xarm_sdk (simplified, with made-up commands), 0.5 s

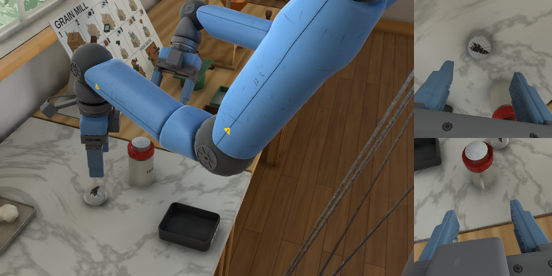R 551 -49 139, -18 68 -71, 97 26 0, 70. L 546 177 107, 0 0 -100, 62 -78 0, 74. Base. Camera -93 748 783, 44 -68 -59, -81 -59 7
right.set_servo_cartesian([551.2, -49.2, 139.4, -180.0, -45.1, 105.0])
right.set_gripper_position(632)
left.set_servo_cartesian([545.5, 176.9, 107.0, 179.9, 0.0, 38.3])
left.set_gripper_position(668)
base.move(0.0, 0.0, 0.0)

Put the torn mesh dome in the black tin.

right.set_servo_cartesian([551.3, -49.0, 138.9, -179.8, -45.2, 105.1])
left.set_servo_cartesian([549.8, 191.9, 67.2, 180.0, -0.3, 38.3])
base.move(-0.1, -0.1, 0.0)
